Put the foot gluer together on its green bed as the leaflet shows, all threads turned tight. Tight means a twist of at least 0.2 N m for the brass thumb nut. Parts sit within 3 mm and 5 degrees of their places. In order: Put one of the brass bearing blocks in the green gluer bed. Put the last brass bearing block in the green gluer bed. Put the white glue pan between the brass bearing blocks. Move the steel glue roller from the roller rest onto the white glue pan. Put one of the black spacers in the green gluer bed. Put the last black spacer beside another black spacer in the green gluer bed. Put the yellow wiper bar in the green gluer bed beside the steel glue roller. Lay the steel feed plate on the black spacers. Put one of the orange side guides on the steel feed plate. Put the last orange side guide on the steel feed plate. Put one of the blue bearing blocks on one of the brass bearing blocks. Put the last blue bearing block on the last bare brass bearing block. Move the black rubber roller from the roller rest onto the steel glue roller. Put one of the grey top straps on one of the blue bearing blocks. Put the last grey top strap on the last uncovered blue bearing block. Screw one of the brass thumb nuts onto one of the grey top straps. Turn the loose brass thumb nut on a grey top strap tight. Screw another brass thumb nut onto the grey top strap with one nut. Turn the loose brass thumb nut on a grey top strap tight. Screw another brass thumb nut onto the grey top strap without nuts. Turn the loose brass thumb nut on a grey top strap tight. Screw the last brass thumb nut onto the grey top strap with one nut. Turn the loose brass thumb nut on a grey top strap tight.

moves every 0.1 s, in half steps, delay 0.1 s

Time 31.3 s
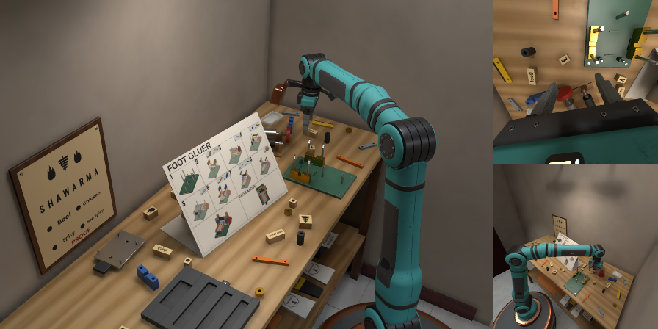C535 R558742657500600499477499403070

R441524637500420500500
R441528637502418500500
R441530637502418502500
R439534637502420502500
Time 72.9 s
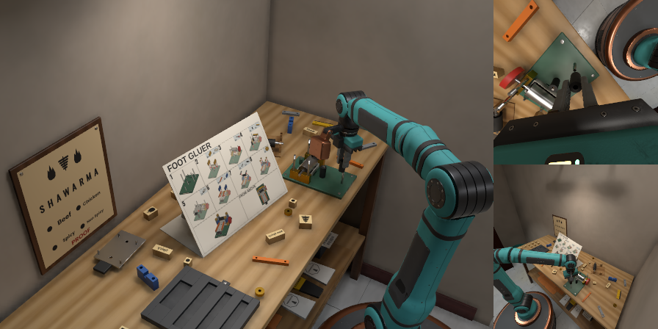C535 R586751605500600500549500413021

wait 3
R504498499
R506500501
R508502501
R510502503
R510502503
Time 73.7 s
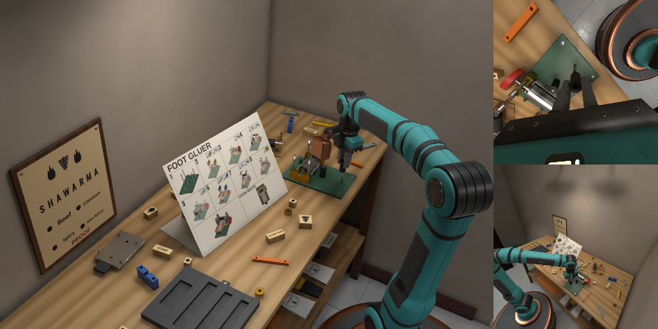C535 R587752606500600500549500413021

R510502503
R508504501
R504508501500500498500
R502510498
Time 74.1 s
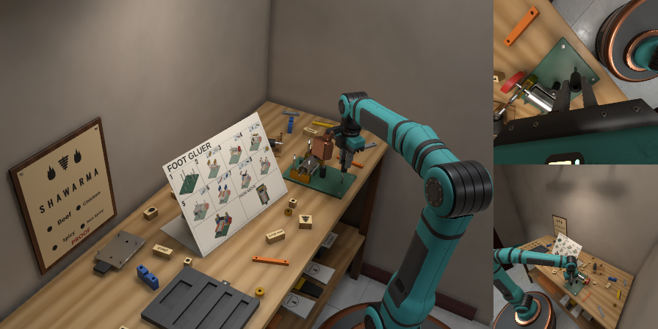C535 R588753607500600500549500413021

R500510498
R500510498
R500510498
R500508498
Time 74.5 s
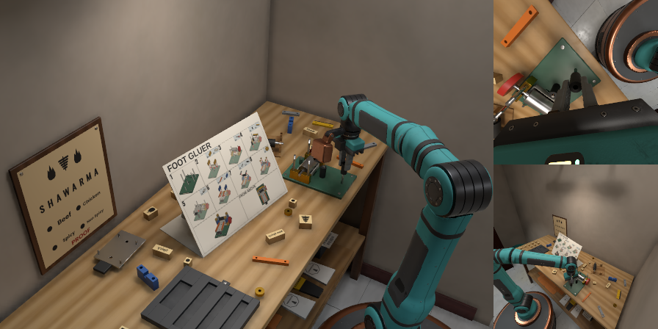C535 R588755607501600500549500413021

hold
hold
hold
R502512498
R502524498
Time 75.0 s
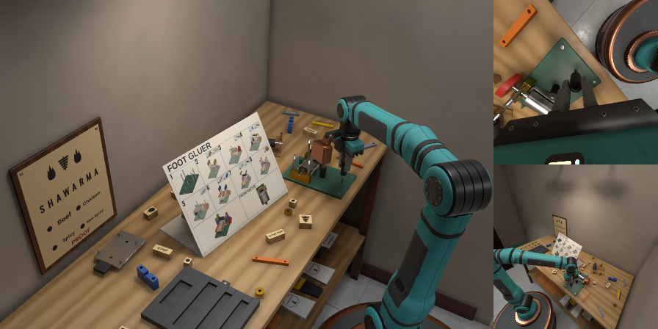C535 R588756607501600500549500413021

R502538498
R500540498
R500538498
R500530498
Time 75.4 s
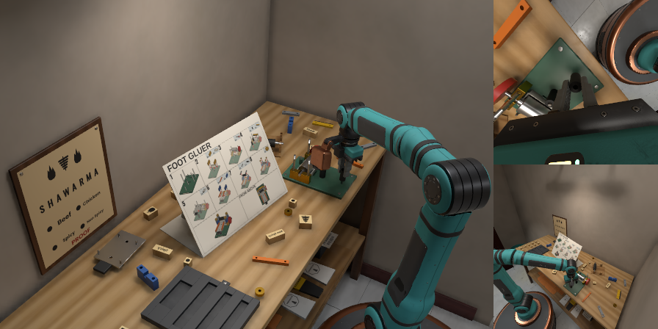C535 R588763607501600500549500413021

R500516498
hold
hold
hold
R502498498500500500511
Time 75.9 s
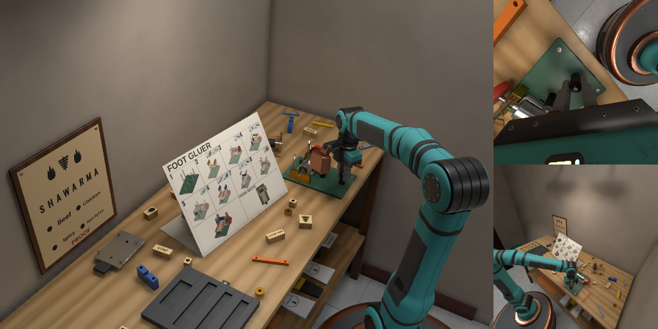C535 R588766607501600500549500413021

hold
hold
R500498498
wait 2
R502484498
R502468498
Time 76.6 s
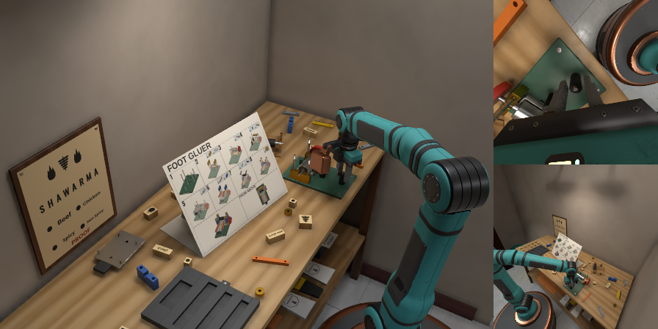C535 R588766607501600500549500413032

R502448500
R503438508500498500500
R505438537500494498500
R510444572503488496540
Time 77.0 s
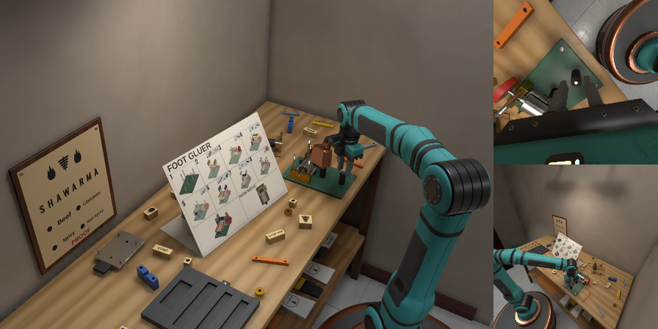C535 R589759607501600500549500413032

R515460611503480494540
R519474638505474495540
R521488654505470495540
R518496660507468493500
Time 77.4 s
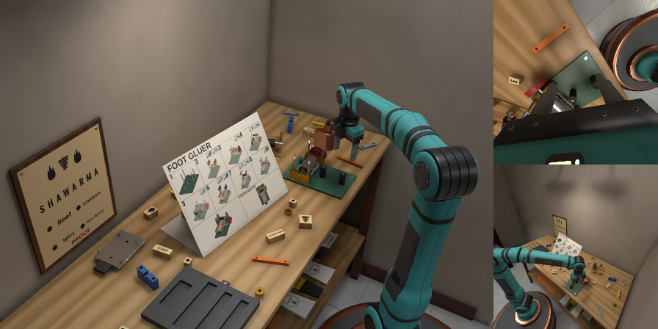C535 R591751628503600502560500420091

R516502662507466493500
R512506661509464491500
R504506660509462493500
R496506659511462493500
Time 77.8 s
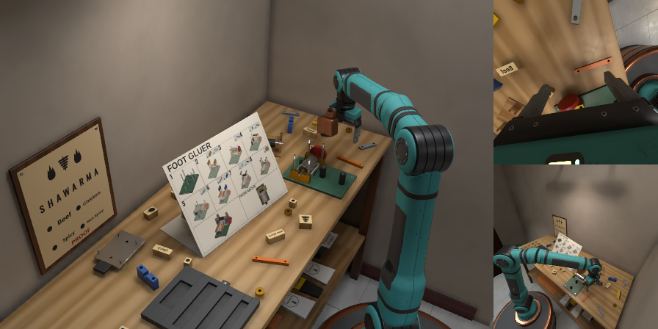C535 R593751654506600506574499433103

R486510660511464493500
R476516656511466495500
R465522647511470495500
R462528630508474497500
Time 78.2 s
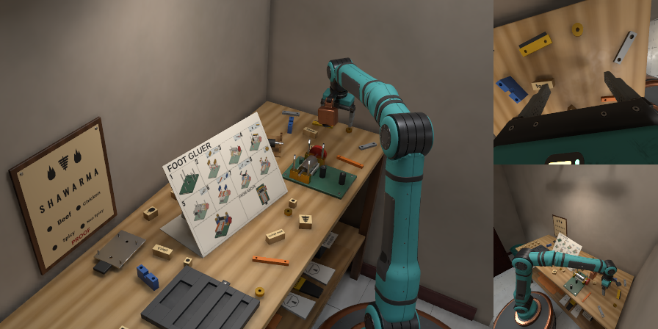C535 R591753683508599513587500452103

R464534600506482497500
R470538573504488499500
R480534542504492499500
R487528518504494501500
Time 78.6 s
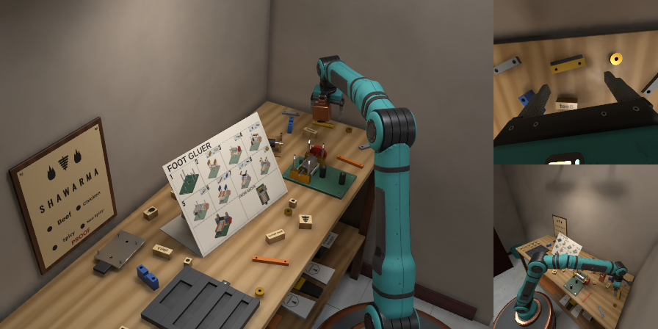C535 R585760704508598517593499463103

R495516505
hold
hold
hold
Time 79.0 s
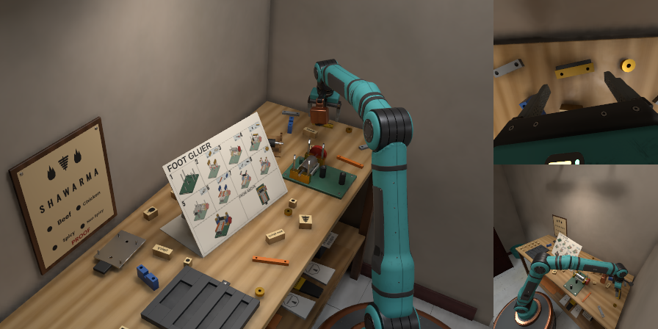C535 R583764706507598519594500466103

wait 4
R502510502
R503522506
R503538506500502500500
R502544502
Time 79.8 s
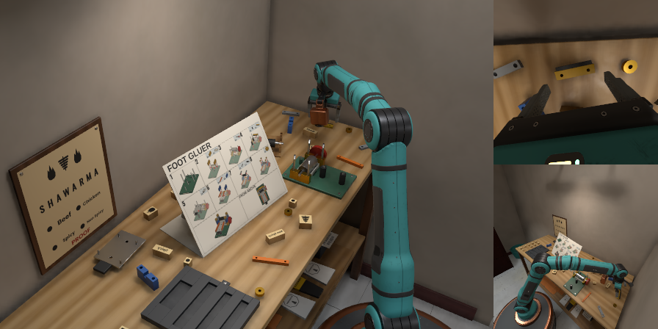C535 R583766707507598519594500466103

R500538498
R500528498
R500512498
hold
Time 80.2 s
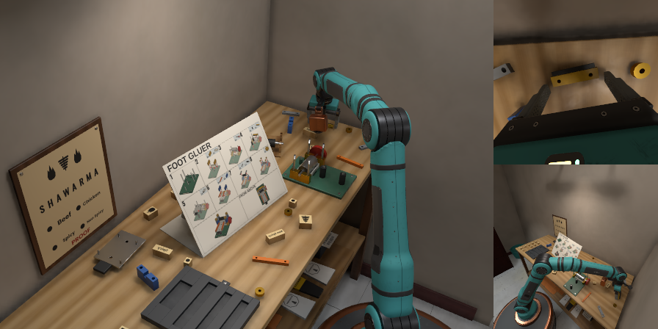C535 R583774708507598519594500465103

hold
R501496496500500500473
hold
hold
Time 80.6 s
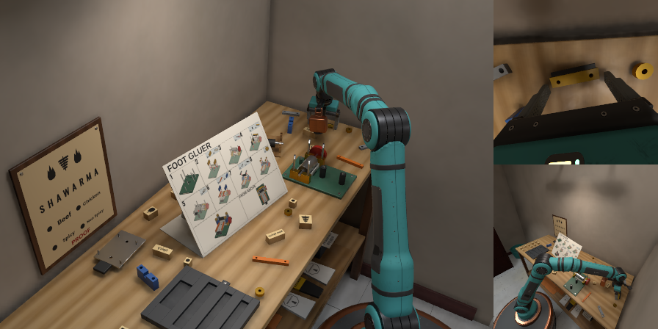C535 R583774708507598519594500465095

hold
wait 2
R500484498
R501470496
R501448496
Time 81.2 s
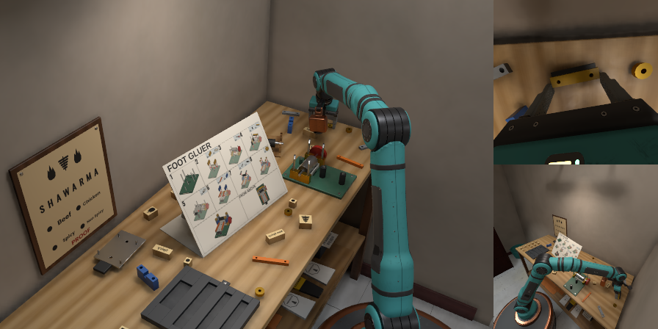C535 R583773708507598518594500465087

R501434490
R504430472500502500500
R508434443500504500500
R515446405500508500500
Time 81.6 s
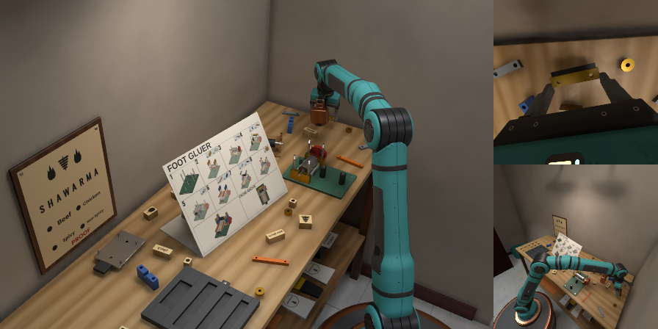C535 R584763705507598518593500464087

R520458372500512500500
R525472352500514500500
R524482344500516500500
R524490342500518500500
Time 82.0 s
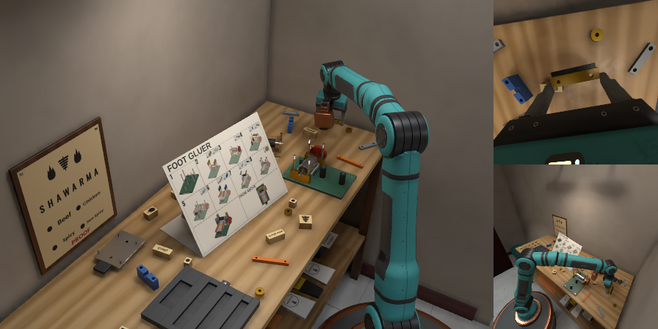C535 R587756683509598519591500458087

R522494342498518500500
R520496341498520500500
R516496341498520500500
R510498340498520500500
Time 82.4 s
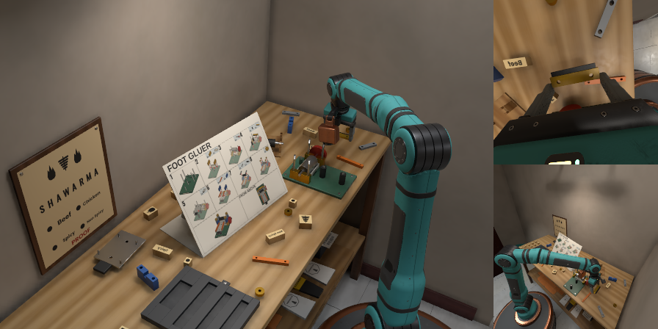C535 R591755654511598518585500447087

R504498341498520500500
R494498342498520500500
R486496343500520500500
R475496343500520502500
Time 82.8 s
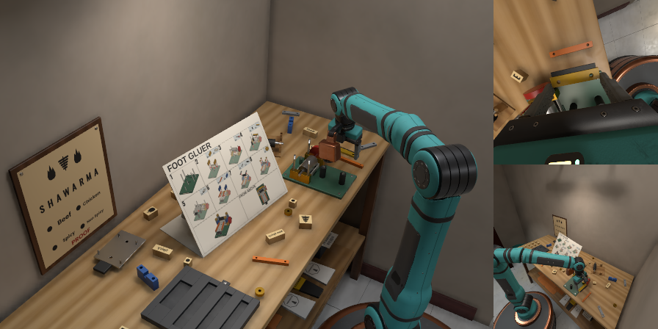C535 R591755626513598516578500437087

R465498344500520502500
R453502348498518502500
R441506355498516502500
R435514370498514502500
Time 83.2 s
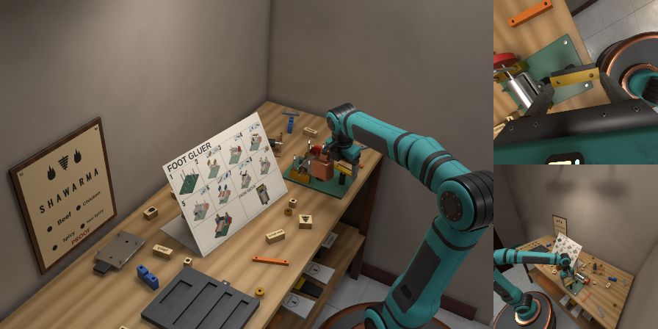C535 R585756598515598515569500428087

R435522386498512502500
R443530413498508502500
R456534437498506502500
R471532464
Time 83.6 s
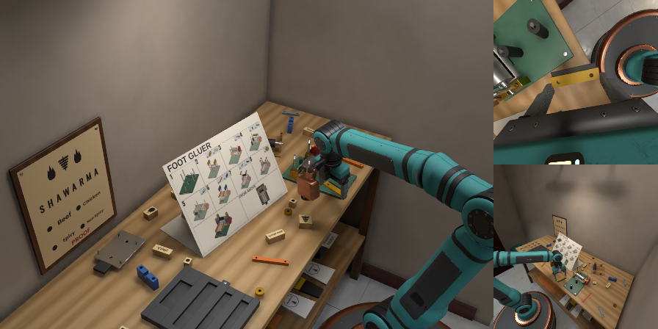C535 R573761578516598513564500423087

R485528480
R493516491
R499506496500500500500
hold
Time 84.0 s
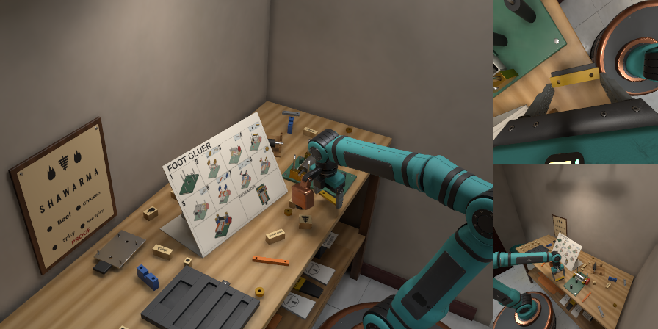C535 R571765575516598512563500423087

R502498500
hold
hold
hold
R502498500
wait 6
R502514500
R502530500
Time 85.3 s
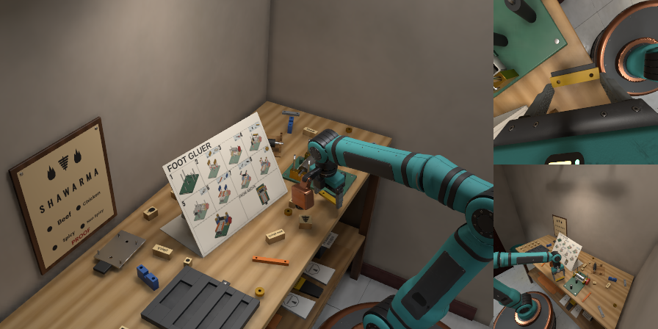C535 R571765575516598512563500423087

R502538500
R502534498
R502522498
hold
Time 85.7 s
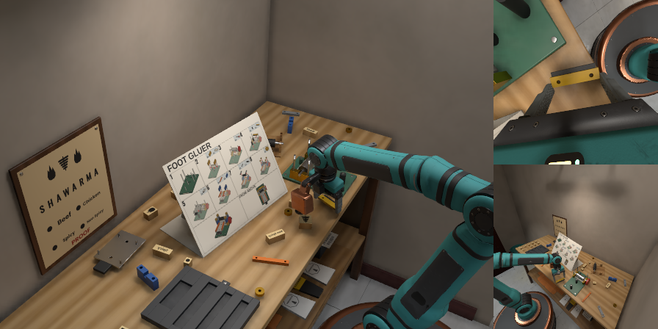C535 R571771576516598512563500423087

hold
hold
R500500498
R500502498
R502506500
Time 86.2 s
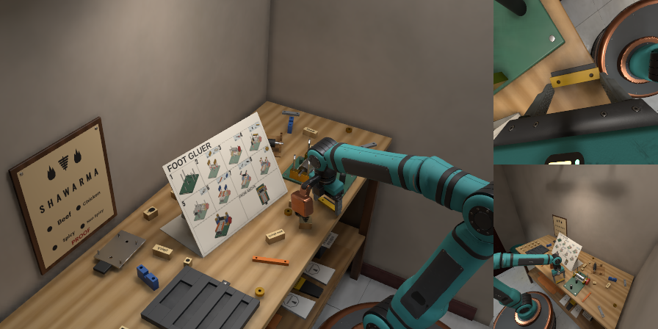C535 R571773575516598512563500423087

R502508500
R502510498
hold
hold
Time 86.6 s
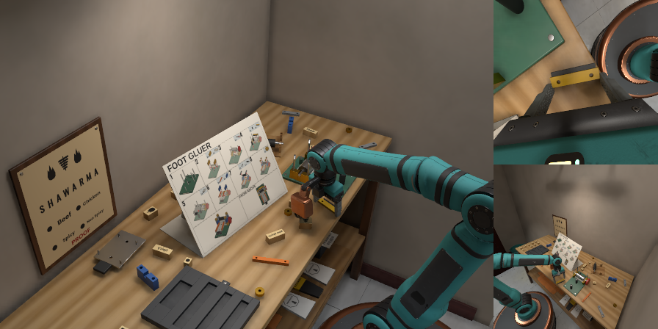C535 R571774576516598513563500423087

R500498500
hold
hold
R502498498
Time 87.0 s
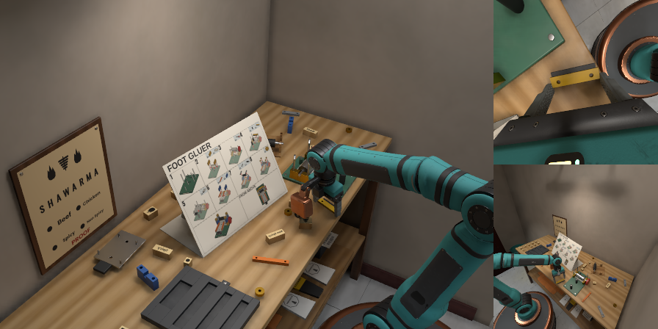C535 R571774576516598513563500423087

hold
hold
R502498498500500500516
hold
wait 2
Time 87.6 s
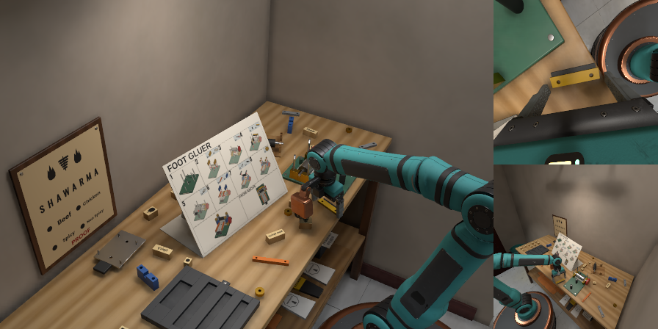C535 R571774575516598512563500423103

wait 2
R502486498
R502470500
R502448500
R500436500500500502500
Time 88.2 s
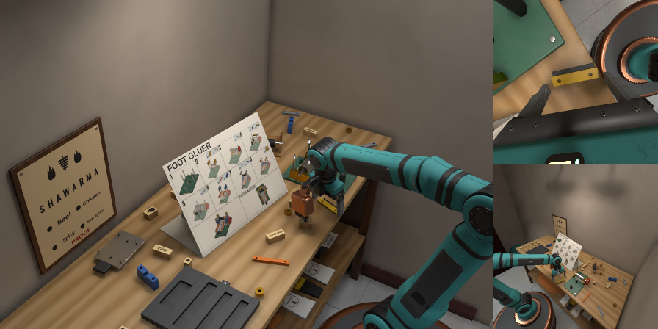C535 R572770576516598512563500423103

R500440498495500507500
R502454498490500515500
R502478500485500518500
R504498501485500518500
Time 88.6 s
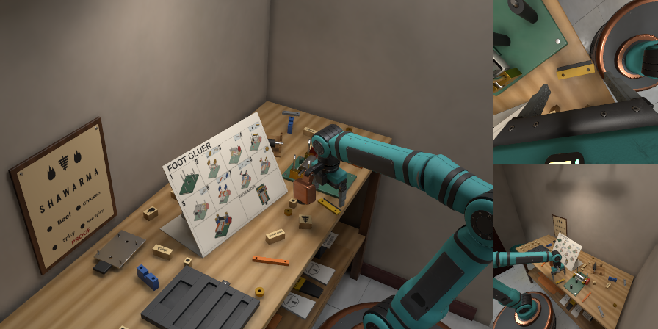C535 R571762576510599508563500423103

R502512500488500514500
R500514498490500513500
R500510498
hold
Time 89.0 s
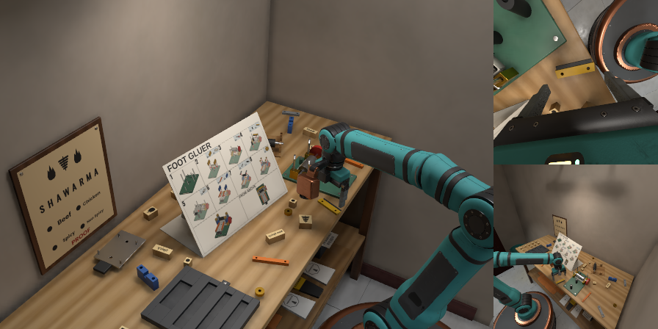C535 R571764576501600501563500423103

hold
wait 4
R500512498
R500528498
R500542498
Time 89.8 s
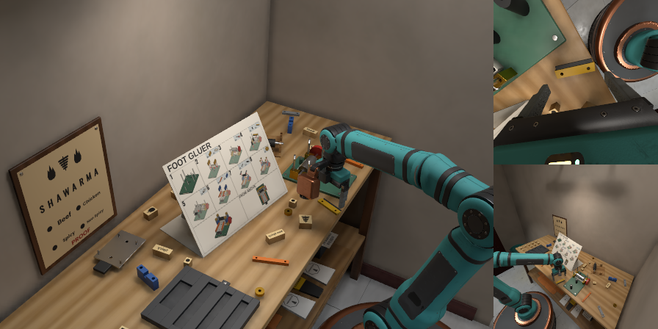C535 R571765576500600500563500423103

R502546498
R502540498
R502530498
R502516498
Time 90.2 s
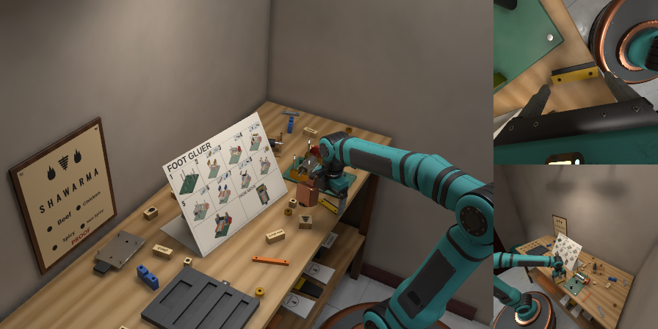C535 R571773575500600500563500423103

hold
hold
R500498498500500500473
hold
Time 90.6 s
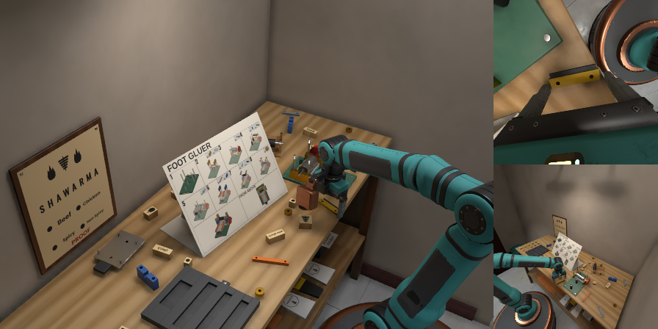C535 R571775575500600500563500423103

hold
hold
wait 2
R502486498
R502472498
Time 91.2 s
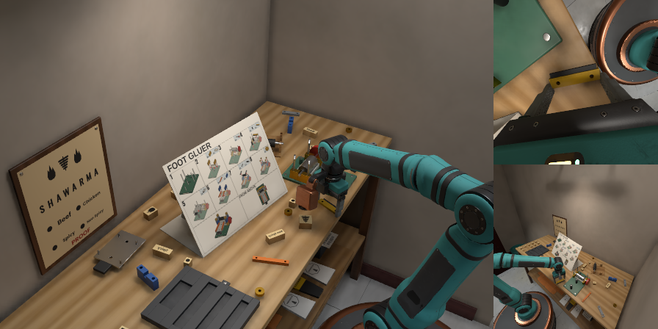C535 R571775575500600500563500423087

R502450500500502500500
R501432504500506500500
R498420526500518500500
R495416554500532500500
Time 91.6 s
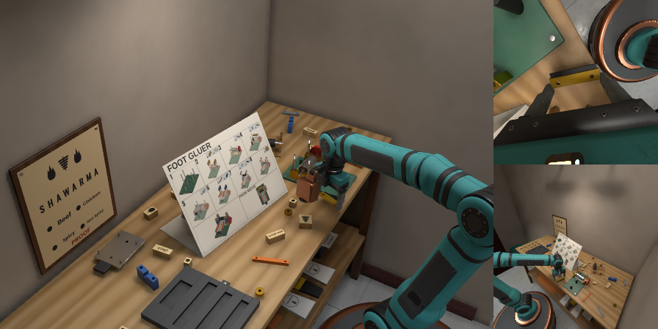C535 R571765576500600500562500421087

R490420587500550500500
R488426613500564500500
R485438625500574500500
R480448627500578500500
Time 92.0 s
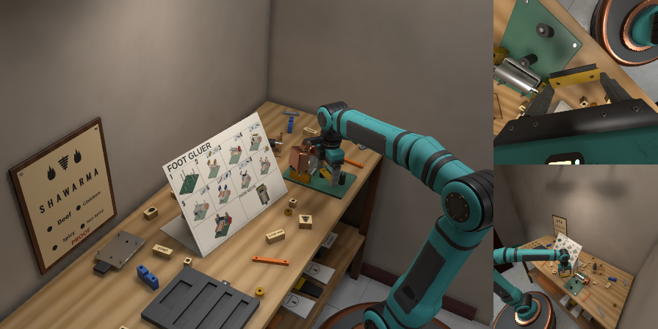C535 R569751592500600500533500406087

R470456625502578498500
R461460622502578498500
R444468615502576500500
R431476605502570500500
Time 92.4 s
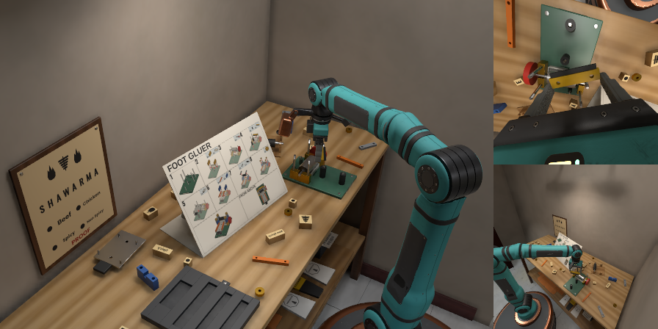C535 R563744615501600499484499401087

R426494585502554500500
R433514559502540500500
R455540532502524500500
R478560513502514500500
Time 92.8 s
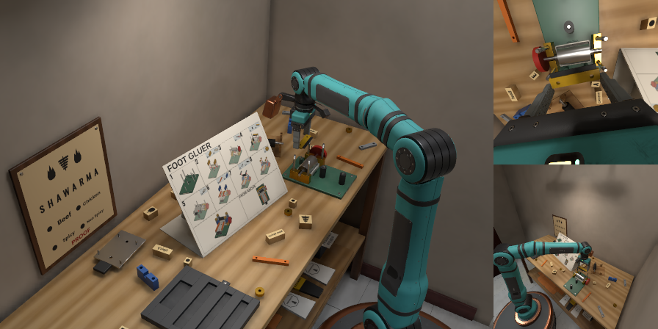C535 R551744630501600499453500412087

R492570503
R498568498
R500554498
R501536496
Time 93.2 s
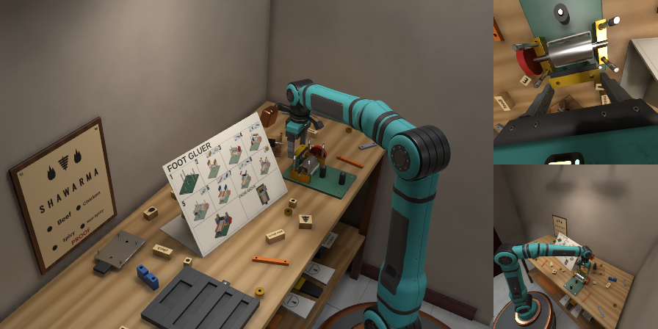C535 R549756631501600500449500414087

R500518498
hold
hold
hold
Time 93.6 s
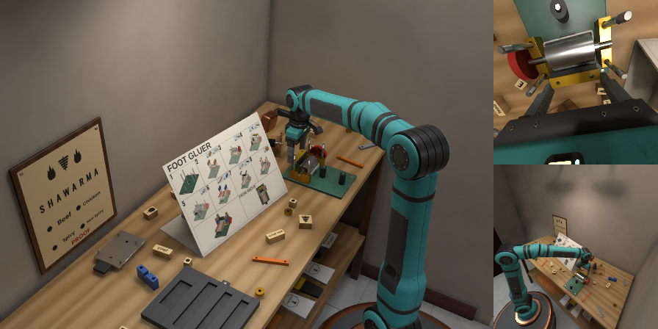C535 R549760631501600500449500414087

hold
hold
R501496496
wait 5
R501498496
R501502496
R499504496
R499506496
R499506496
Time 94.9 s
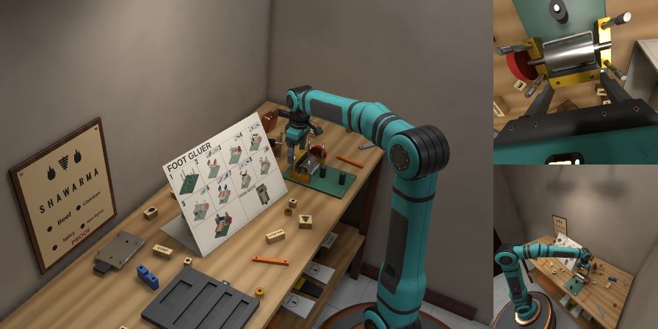C535 R549761630501600500449500414087

R500506498
R500508498
R500508498
R500508498
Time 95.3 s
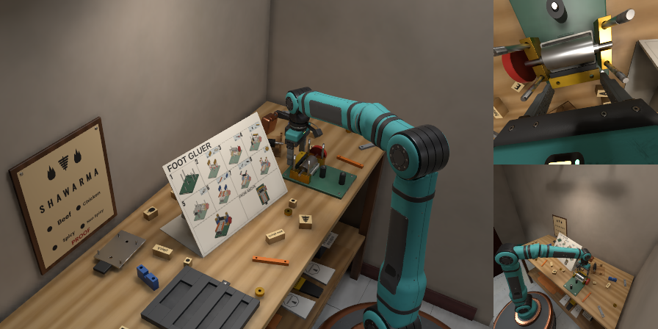C535 R549763630501600500449500414087

R500508498
R500508498
R500508498
R500508498
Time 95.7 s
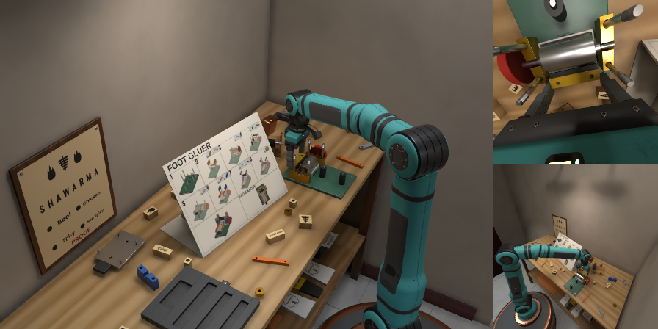C535 R548765630501600500449500414087

R501508496
R501506496
hold
R500500498
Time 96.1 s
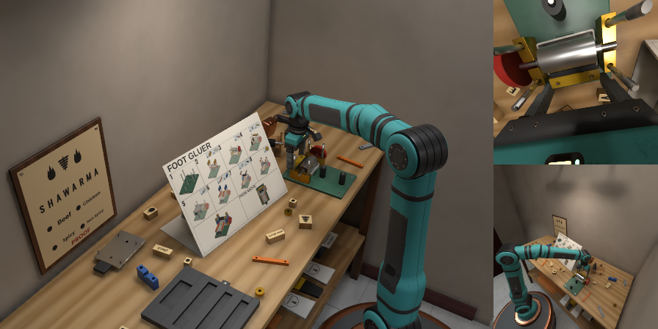C535 R549766630501600500449501414087

hold
hold
R500500498500500500510
R500500498500500500507
hold
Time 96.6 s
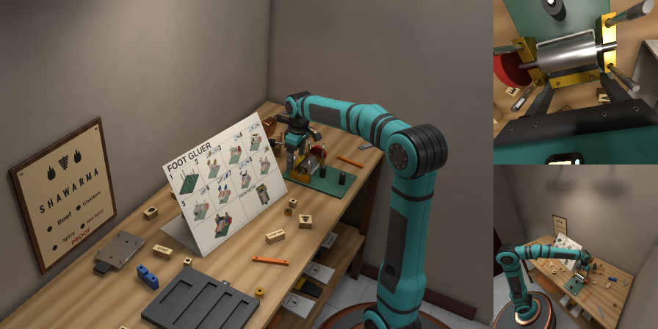C535 R549766630501600500449500414088

hold
hold
hold
R500484498
R501470496
